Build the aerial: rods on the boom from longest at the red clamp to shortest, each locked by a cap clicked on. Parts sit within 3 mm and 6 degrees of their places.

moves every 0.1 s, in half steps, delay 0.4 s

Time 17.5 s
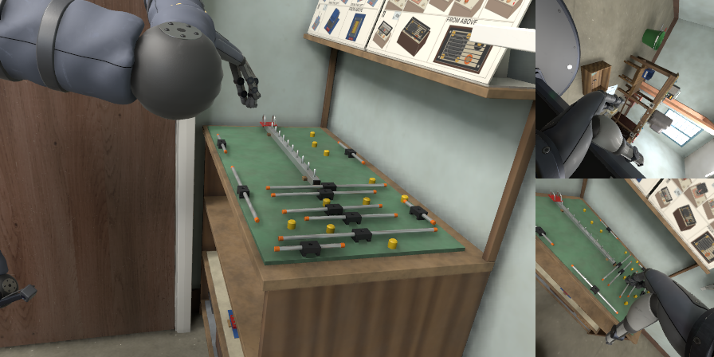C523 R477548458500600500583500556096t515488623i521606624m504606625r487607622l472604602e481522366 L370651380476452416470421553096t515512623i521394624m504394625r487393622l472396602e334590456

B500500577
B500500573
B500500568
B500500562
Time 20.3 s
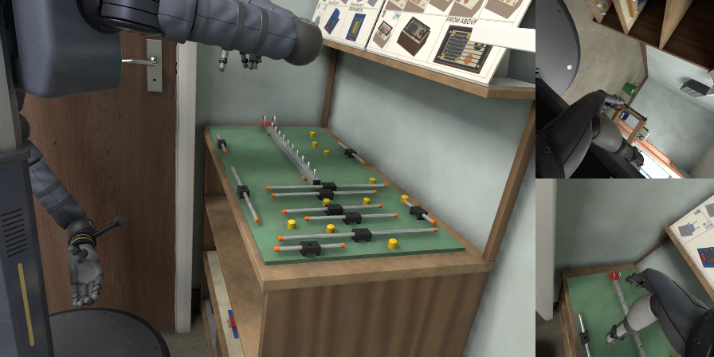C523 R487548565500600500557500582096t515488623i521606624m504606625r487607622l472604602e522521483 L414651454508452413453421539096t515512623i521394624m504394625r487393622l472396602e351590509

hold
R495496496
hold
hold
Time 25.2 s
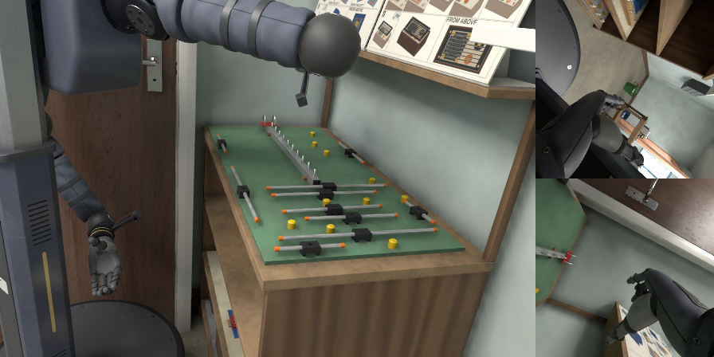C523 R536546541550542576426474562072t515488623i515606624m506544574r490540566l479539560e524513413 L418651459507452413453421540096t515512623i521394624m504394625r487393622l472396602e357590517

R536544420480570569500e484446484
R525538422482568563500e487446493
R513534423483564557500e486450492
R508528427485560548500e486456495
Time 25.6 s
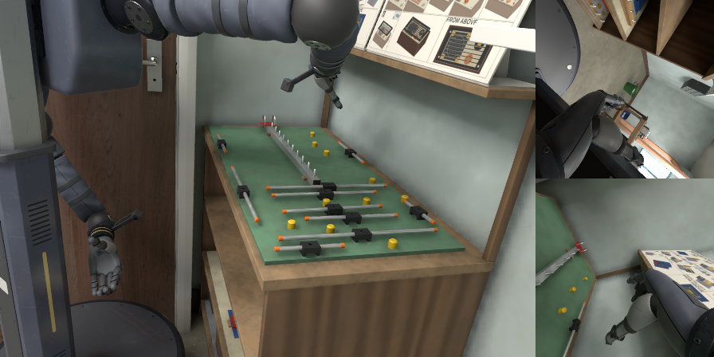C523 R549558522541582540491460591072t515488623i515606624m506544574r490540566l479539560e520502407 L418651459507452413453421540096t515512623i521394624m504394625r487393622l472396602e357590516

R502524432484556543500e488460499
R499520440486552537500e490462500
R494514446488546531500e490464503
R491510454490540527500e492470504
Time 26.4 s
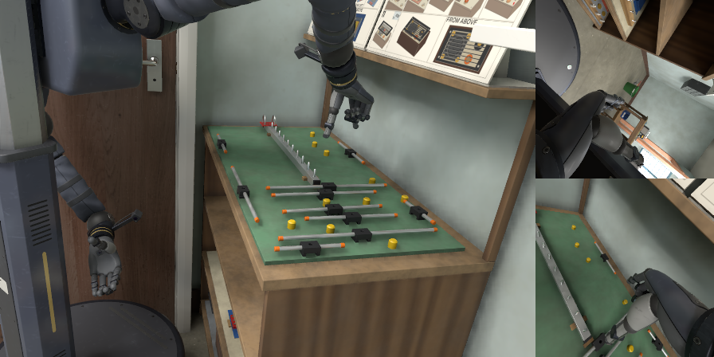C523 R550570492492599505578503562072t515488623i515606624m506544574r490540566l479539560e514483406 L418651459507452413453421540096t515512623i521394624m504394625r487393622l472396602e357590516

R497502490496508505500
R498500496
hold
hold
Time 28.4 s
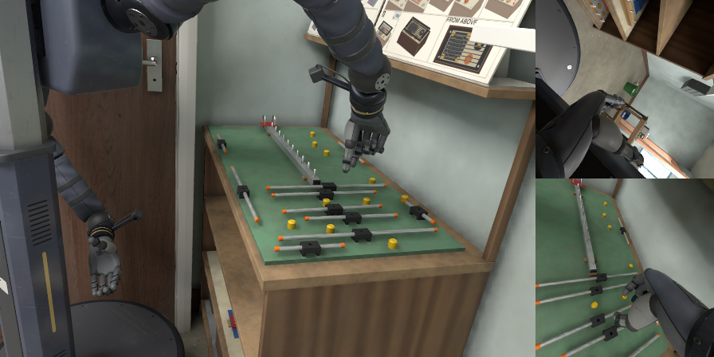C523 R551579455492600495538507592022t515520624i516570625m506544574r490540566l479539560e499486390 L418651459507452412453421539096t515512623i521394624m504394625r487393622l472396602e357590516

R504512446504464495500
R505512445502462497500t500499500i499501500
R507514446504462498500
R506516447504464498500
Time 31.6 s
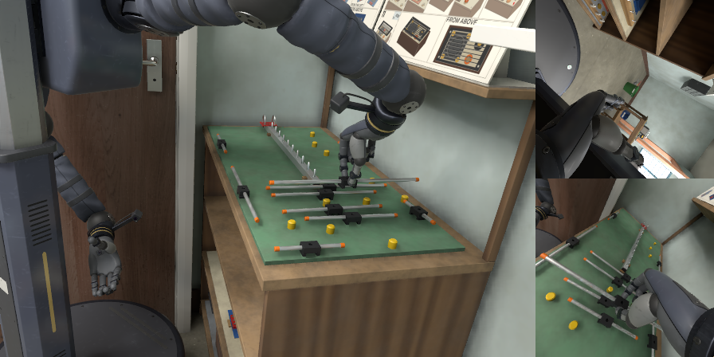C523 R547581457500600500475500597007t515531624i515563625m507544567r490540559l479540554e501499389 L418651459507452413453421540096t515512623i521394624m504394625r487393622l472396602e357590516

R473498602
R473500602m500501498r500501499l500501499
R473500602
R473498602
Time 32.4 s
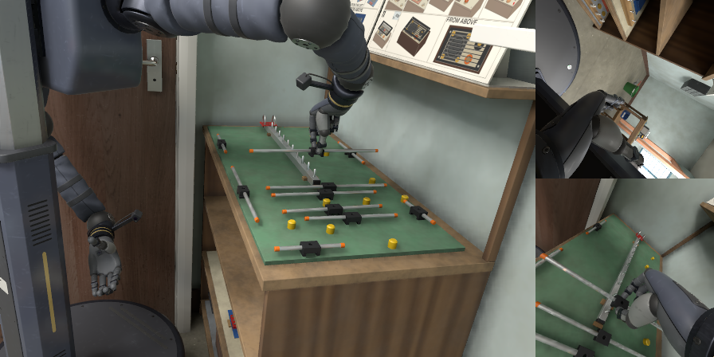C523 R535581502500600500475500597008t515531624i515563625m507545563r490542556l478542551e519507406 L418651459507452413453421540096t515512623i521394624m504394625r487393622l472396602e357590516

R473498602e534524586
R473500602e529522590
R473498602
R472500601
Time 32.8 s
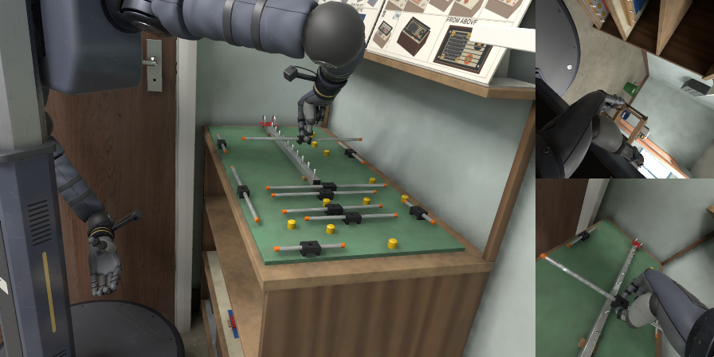C523 R530581521500600500475500597008t515531624i515563625m507545563r490543556l478542551e528515422 L418651459507452413453421540096t515512623i521394624m504394625r487393622l472396602e357590516

R473500599
R475500600
R473498602
R472498601e493508599
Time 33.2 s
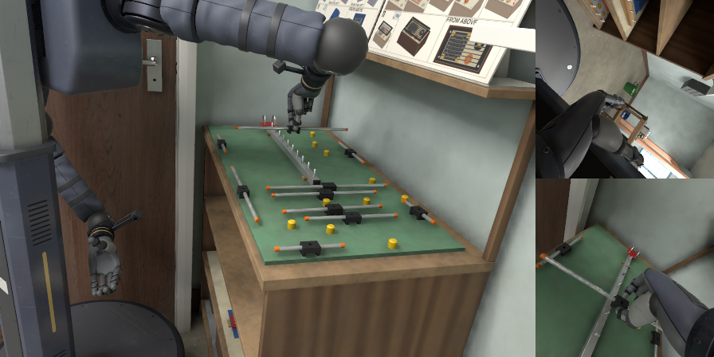C523 R525581543499600500475500597008t515531624i515563625m507545563r490543556l478542551e533520442 L418651459507452413453421540096t515512623i521394624m504394625r487393622l472396602e357590516

R472500601e486504601
R473500602
R474506597
R479520576
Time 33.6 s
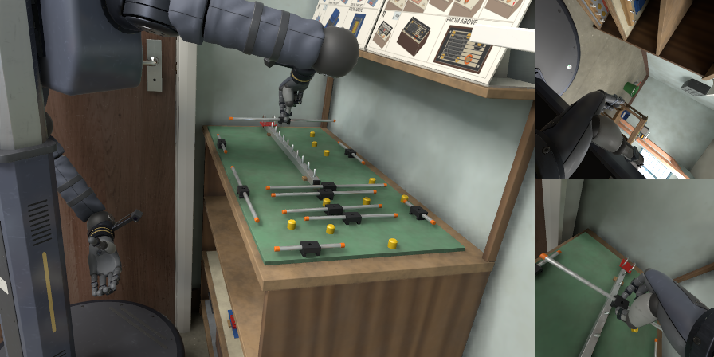C523 R519581565499600500475500597008t515531624i515563625m507545563r490543556l478542551e533523464 L418651459507452413453421540096t515512623i521394624m504394625r487393622l472396602e357590516

R486534554
R493536527
R500528507
R501516498
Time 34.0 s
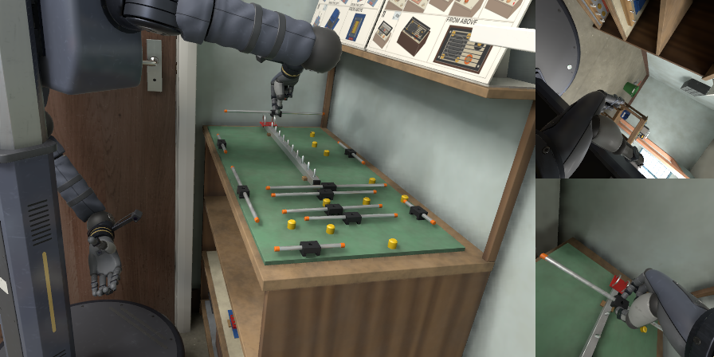C523 R513583586499600500475500597008t515531624i515563625m507545563r490543556l478542551e528526484 L418651459507452413453421540096t515512623i521394624m504394625r487393622l472396602e357590516

hold
hold
hold
hold
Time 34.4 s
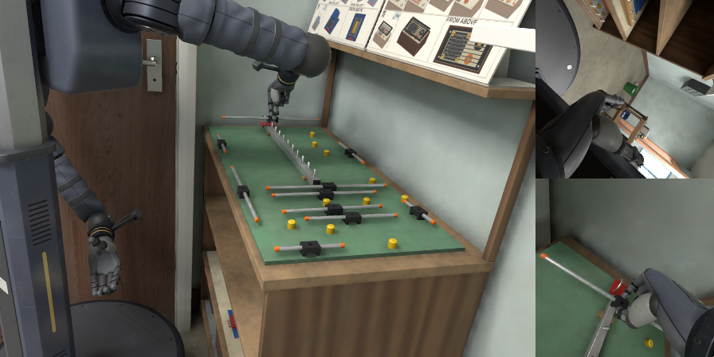C523 R513589589500600500475500597008t515531624i515563625m507545563r490543556l478542551e525529488 L418651459507452413453421540096t515512623i521394624m504394625r487393622l472396602e357590516

R500500500501502498500
R500502500500504497500
R498506499500504497500t502515496i502487496
R498508499
R500510500
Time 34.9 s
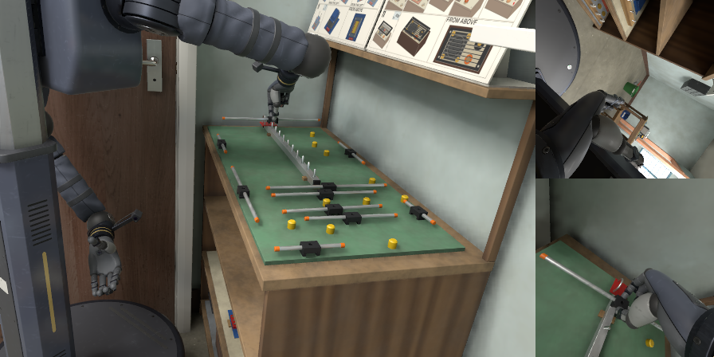C523 R513589589500600501476499597008t515531624i515563625m507545563r490543556l478542551e525529488 L418651459507452413453421540096t515512623i521394624m504394625r487393622l472396602e357590516

R500508500
R500508500
R500510500
R500510500
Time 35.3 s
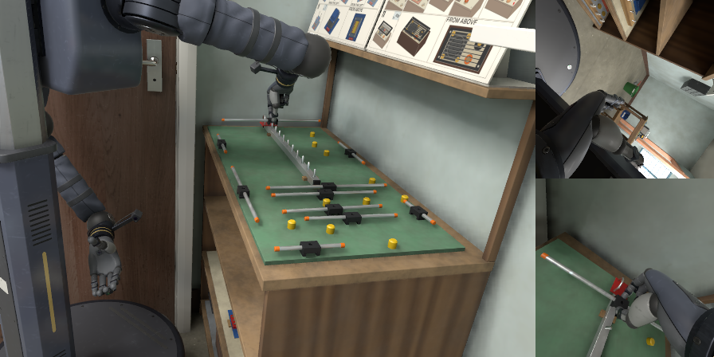C523 R513591589501600500477500597008t516531624i515563625m507545563r490543556l478542551e525529488 L418651459507452413453421540096t515512623i521394624m504394625r487393622l472396602e357590516

R500508500
R500508500
R500510500
R500510500
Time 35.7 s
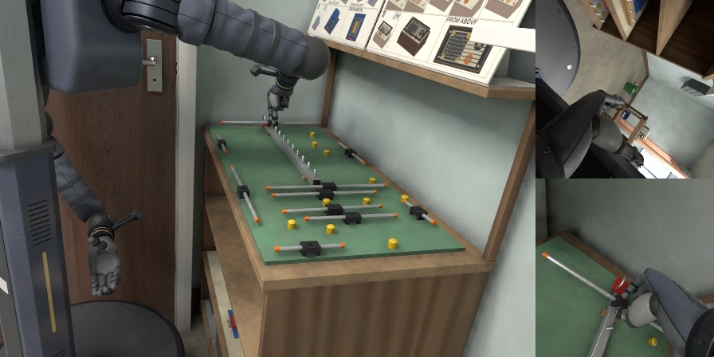C523 R513593589501600500477500597008t516531624i515563625m507545563r490543556l478542551e525530488 L418651459507452413453421540096t515512623i521394624m504394625r487393622l472396602e357590516

R500508500
hold
hold
Rt501511497i502489497
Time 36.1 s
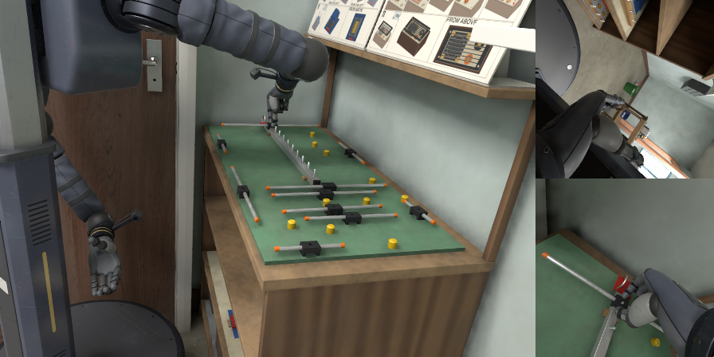C523 R513595589501600500477500597008t516531624i515563625m507545563r490543556l478542551e524532488 L418651459507452413453421540096t515512623i521394624m504394625r487393622l472396602e357590516

R500500500t500504499i500496499
Rt500499500i500501500
R500498500t500498500i500502500
R500494500t500498500i500502500e503490500
R500488500
R500476500
R501466496t500498500m500499505r500499502l500500502
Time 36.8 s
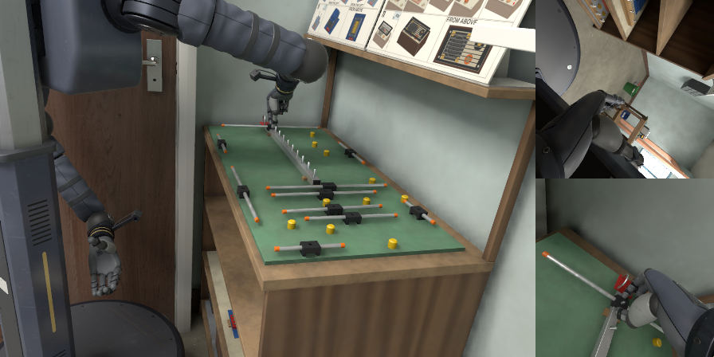C523 R513595589501600500477500597010t515529624i515565625m507545563r490543556l478542551e524532488 L418651459507452413453421540096t515512623i521394624m504394625r487393622l472396602e357590516

R507460473i500501500m500498507r500498506l501498505
R517460446t500498500m500499508r500498504l501497505
R526474423i500501500r500497504l501498505
R528490409m499501504r500498504l500500503
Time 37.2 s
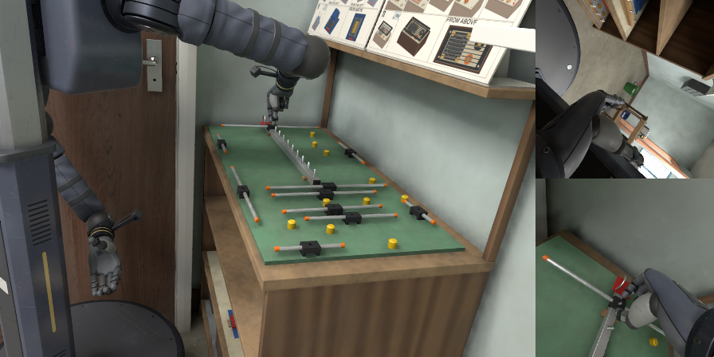C523 R513591589502600500477500597012t515528624i515566625m507544564r490543556l478542551e526529487 L418651459507452413453421540096t515512623i521394624m504394625r487393622l472396602e357590516

R529500402499498502500l500500502e523486406
R530500403m500500502l500500502
R529498405r500500502
R527500404m500500501r500501501
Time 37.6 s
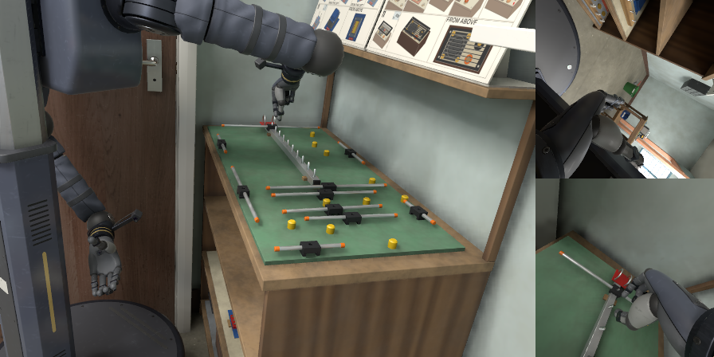C523 R518585571502600501477500597014t515526624i515568625m506544572r490539563l479539558e532526472 L418651459507452413453421540096t515512623i521394624m504394625r487393622l472396602e357590516

R530500403r500501501
R530500403
R530500403499498502500
R529500405
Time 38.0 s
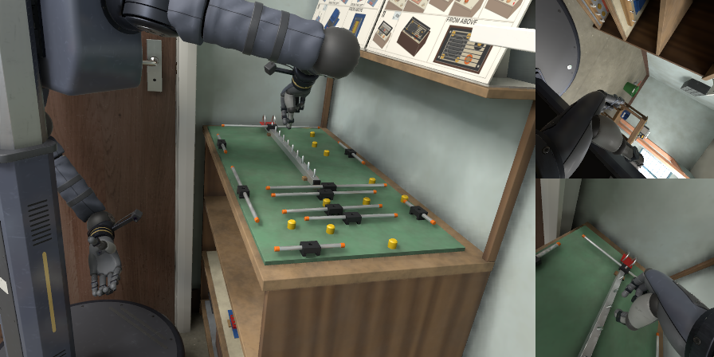C523 R525585550501600501477500597014t515526624i515568625m506543574r490540565l478539559e534523451 L418651459507452412453421540096t515512623i521394624m504394625r487393622l472396602e357590517

R529500405
R529500405
R530500403499500502500
R530500403
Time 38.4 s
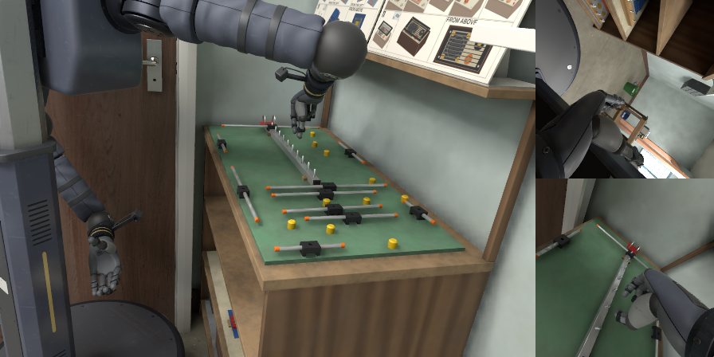C523 R530585531501600501476500597014t515526624i515568625m506543574r490540565l478539560e531519431 L418651459507452413453421540096t515512623i521394624m504394625r487393622l472396602e357590517

R530500403
R529500405
R531502406499498502500
R530506408
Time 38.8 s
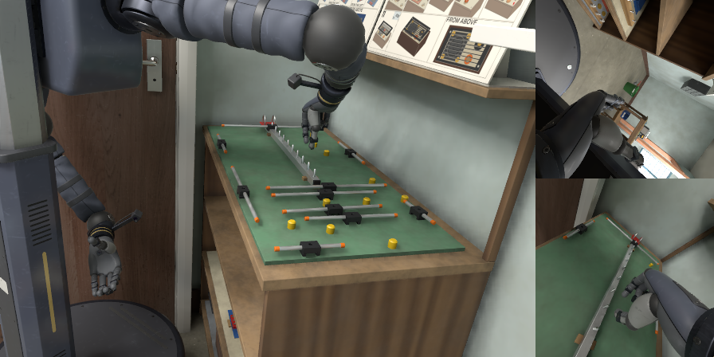C523 R537585510501600500476500597014t515526624i515568625m506543574r490540565l478539560e525512415 L418651459507452413453421540096t515512623i521394624m504394625r487393622l472396602e357590517

R525516422
R519528440
R511532468
R504526491
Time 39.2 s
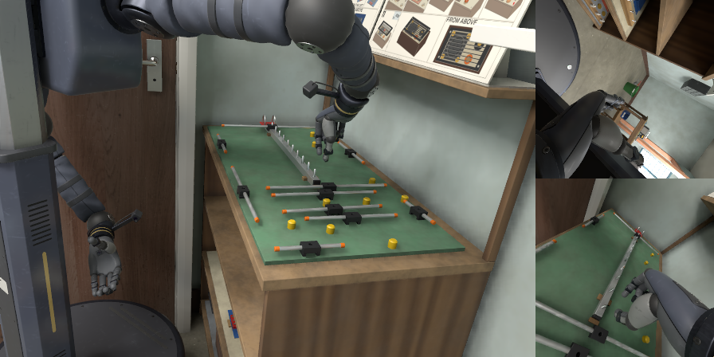C523 R543585489500600500475500597014t515526624i515568625m506543574r490540565l478539560e517505404 L418651459507452413453421540096t515512623i521394624m504394625r487393622l472396602e357590517

R500514500
hold
hold
hold
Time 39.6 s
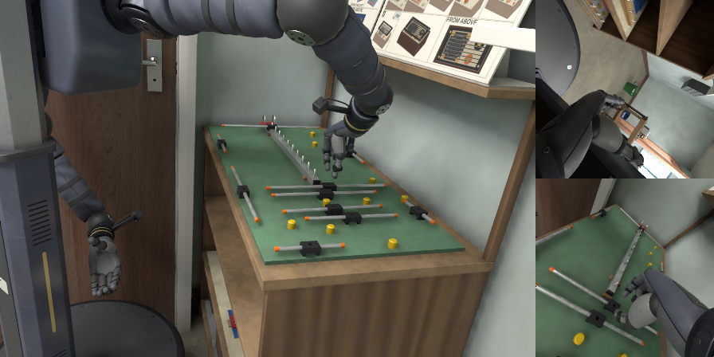C523 R546592481500600500475500597014t515526624i515568625m506543574r490540565l478539560e516504402 L418651459507452413453421540096t515512623i521394624m504394625r487393622l472396602e357590517

hold
R498516503
R498530503
R499532502
R499526502
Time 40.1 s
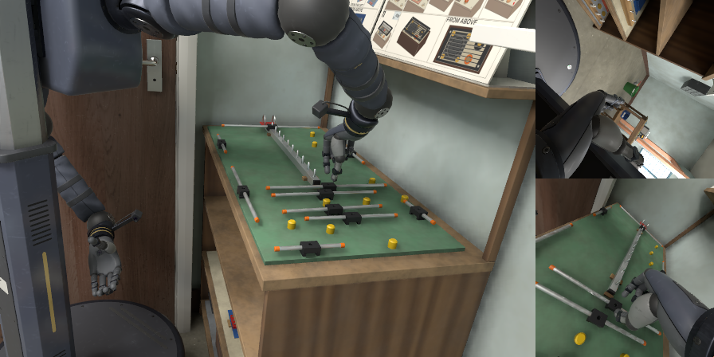C523 R546592481500600500475500597014t515526624i515568625m506543574r490540565l478539560e516504402 L418651459507452413453421540096t515512623i521394624m504394625r487393622l472396602e357590517

R500516500
hold
hold
hold
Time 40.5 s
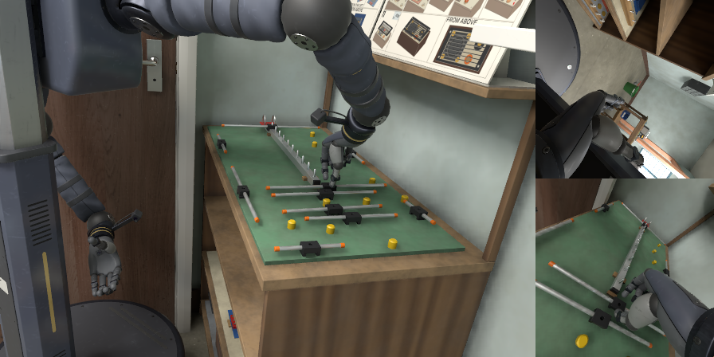C523 R545598481500600500475500597014t515526624i515568625m506543574r490540565l478539560e518506405 L418651459507452413453421540096t515512623i521394624m504394625r487393622l472396602e357590516

hold
Rt500503500i500497500
Rt500504500i500496500
Ri500496500
Rt500503500i500496500
R499500502t500498500i500496500
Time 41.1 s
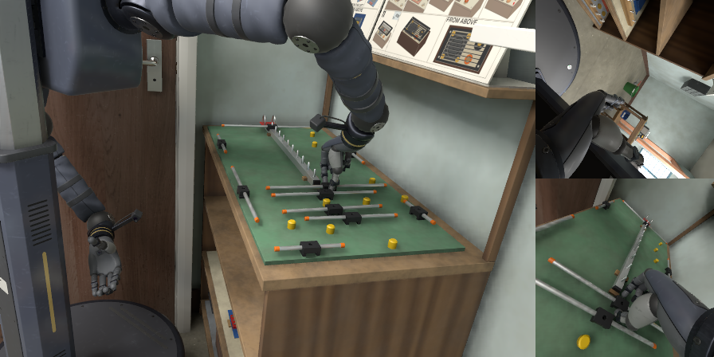C523 R545599481500600500475500597014t515527624i515567625m506543574r490540565l478539560e518507405 L418651459507452413453421540096t515512623i521394624m504394625r487393622l472396602e357590517

Rt500502499i500497499
Rt501509498i501492498m500500498r500500499l501500498
Rt502516496i502488496m500500497r500500497
Rt501517495i502486495m500500497l501500497
Rt501517495i502485495m500500497r500500497
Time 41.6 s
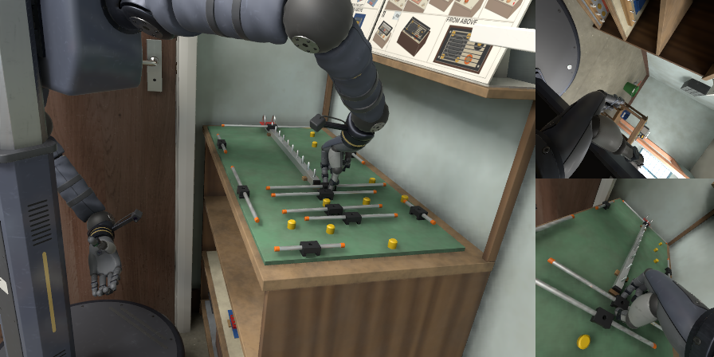C523 R545599482500600500475500597010t515528624i515563626m506543574r490540565l478539560e518507405 L418651459507452413453421540096t515512623i521394624m504394625r487393622l472396602e357590517

Rm500500497r500500497l500500498
Rm500500497l500500498
R500496500m500500497r499500497l500500498
R500482500
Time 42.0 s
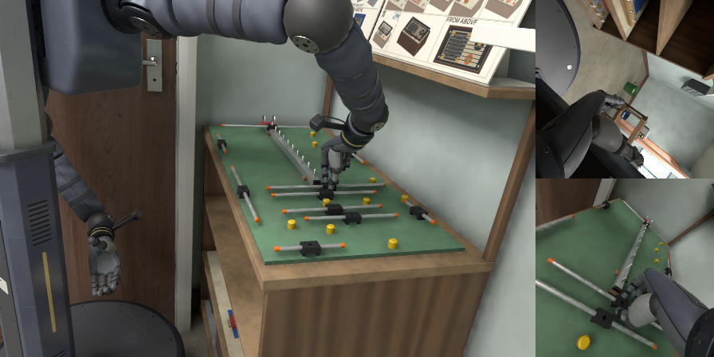C523 R545599481500600500475500597008t515530624i515562625m506544570r491540562l479539556e518507405 L418651459507452413453421540096t515512623i521394624m504394625r487393622l472396602e357590517

R500462500m500500497r500501497l500501498
R499434502
R497414508m500500497r500501498l500501498e478488472
R487432542e495502494
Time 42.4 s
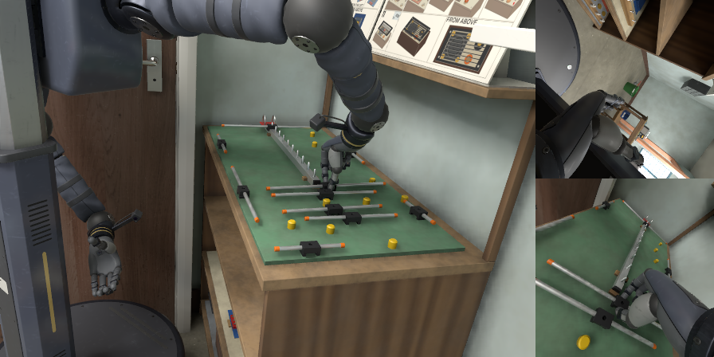C523 R545597481500600500475500597007t515531624i515562625m506544567r490540559l479540554e518506404 L418651459507452413453421540096t515512623i521394624m504394625r487393622l472396602e357590517

R474464580
R469490601m500501499r500502499l500501499
R470498607
R466500606
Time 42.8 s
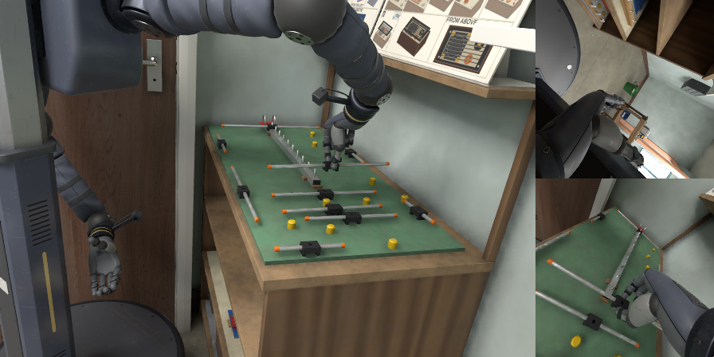C523 R544582485500600500475500597007t515531624i515562625m507544564r490541557l478541552e515504401 L418651458507452412453421539096t515512623i521394624m504394625r487393622l472396602e357590516

R464498605
R467498604
R468500605
R468500605
